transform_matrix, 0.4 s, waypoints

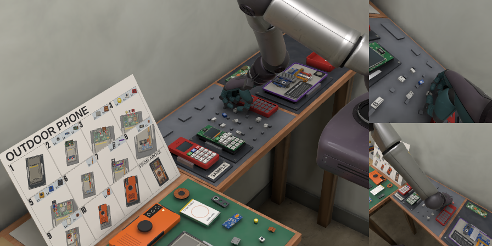R 544 -98 8, 0 0 -100, 100 9 0, 4, tips 18 33 106, 18 62 108, 6 43 74, -10 40 66, -21 39 59. Base. Camera -335 1189 1071, 52 -62 -58, -78 -63 -2
matrix: -0.091 0.996 0.003 0.544 0.996 0.091 -0.002 -0.098 -0.003 0.003 -1.000 0.008; gripper: 0.004; thumb: 0.018 0.033 0.106; index: 0.018 0.062 0.108; middle: 0.006 0.043 0.074; ring: -0.010 0.040 0.066; little: -0.021 0.039 0.059
base: 0.000 0.000 0.000

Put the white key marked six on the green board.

matrix: -0.092 0.996 0.003 0.544 0.996 0.092 -0.003 -0.098 -0.003 0.003 -1.000 0.008; gripper: 0.000; thumb: 0.018 0.037 0.106; index: 0.019 0.055 0.108; ring: -0.010 0.041 0.066
base: -0.001 -0.001 0.000
